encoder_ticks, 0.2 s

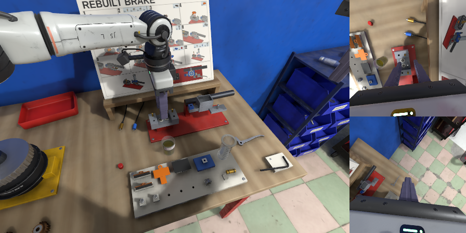R joints 132 58 -106 104 -80 104 -93, 448 -347 285, 18 -18 -97, -71 -70 0, 0. L joints 99 11 -104 69 -77 81 -18, 538 44 83, 0 0 -100, 96 28 0, 43. Torso joints 334. Base. Head 0 48. Camera 149 0 481, 67 0 -74, 0 -100 0
3545,2712,845,3233,1141,3232,995,0,3175,2169,859,2829,1174,2974,1847,43,334,0,0,2048,2048,2593

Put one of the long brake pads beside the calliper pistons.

3545,2712,845,3234,1141,3232,995,0,3175,2169,859,2829,1174,2974,1847,57,334,0,0,2048,2047,2593
